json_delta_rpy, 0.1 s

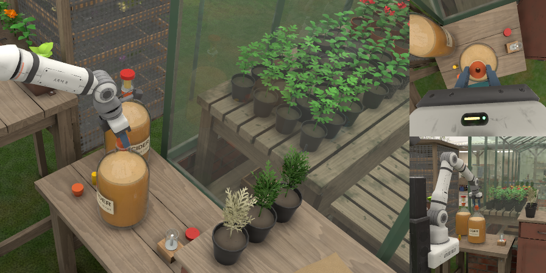R 593 -17 344, 28 -1 -96, -4 -100 0, 38. Camera 85 -1003 1369, 48 57 -67, 82 -56 11

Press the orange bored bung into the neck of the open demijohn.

{"arm": {"position": {"x": 0.0, "y": 0.0, "z": -3.9}, "grip": 0.20}}
